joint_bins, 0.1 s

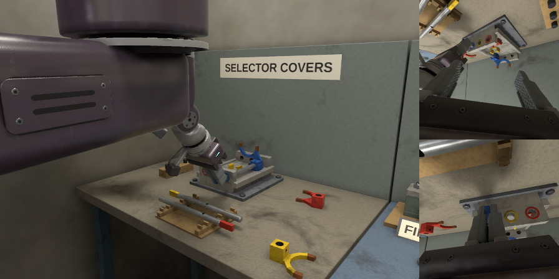R joints -28 69 19 83 53 -29 -13, 529 -36 58, 56 -13 -82, 23 97 0, 7. L joints 11 37 41 89 -75 -45 6, 507 124 189, 46 -60 -66, 85 51 13, 94. Torso joints 847. Camera -175 -393 345, 86 47 -22, 48 -88 -1

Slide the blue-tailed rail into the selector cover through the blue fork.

128 129 126 128 131 129 125 1 128 129 129 127 132 128 128 255 128
